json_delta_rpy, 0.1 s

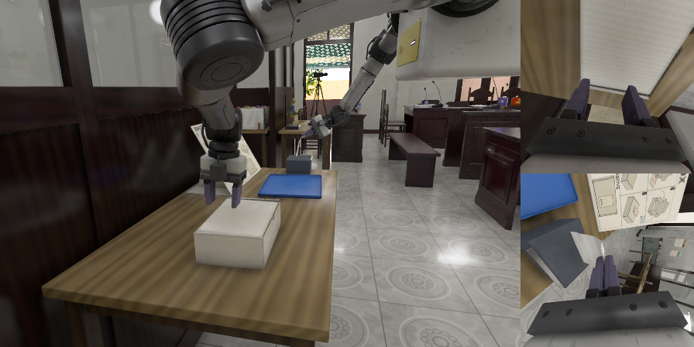R 367 -714 963, 86 2 -50, 50 1 86, 0. L 477 96 927, 7 0 -100, -100 -1 -7, 51. Base. Camera 225 758 1172, 23 -94 -26, -97 -23 -3

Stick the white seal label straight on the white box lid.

{"right": {"position": {"x": 6.3, "y": 24.4, "z": 3.5}, "rotation": {"roll": -0.1, "pitch": -0.1, "yaw": -0.1}, "grip": 0.03}, "left": {"position": {"x": 4.6, "y": 2.0, "z": 0.4}, "rotation": {"roll": -0.2, "pitch": 0.8, "yaw": 0.0}, "grip": 0.49}}
